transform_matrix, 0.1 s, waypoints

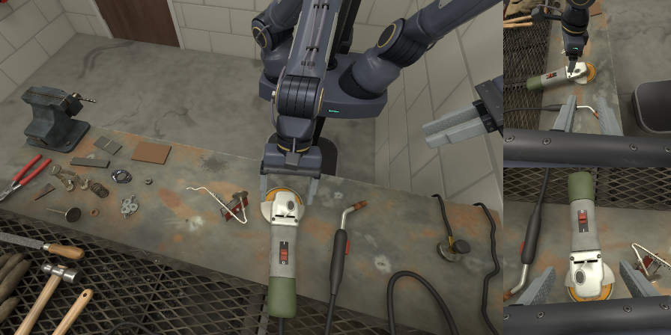R 625 -43 1037, 44 7 -90, 17 -99 0, 92. L 529 177 1209, 12 -67 -73, -96 10 -25, 30. Camera 866 -49 1549, -49 -15 -86, -26 97 -2
right matrix: 0.884 0.165 0.437 0.625 0.149 -0.986 0.072 -0.043 0.443 0.002 -0.897 1.037; gripper: 0.092
left matrix: -0.242 -0.963 0.122 0.529 -0.734 0.099 -0.672 0.177 0.635 -0.252 -0.730 1.209; gripper: 0.030

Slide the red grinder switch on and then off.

right matrix: 0.885 0.166 0.434 0.623 0.151 -0.986 0.070 -0.044 0.439 0.004 -0.898 1.040
left matrix: -0.243 -0.963 0.115 0.529 -0.734 0.105 -0.671 0.177 0.634 -0.247 -0.732 1.209
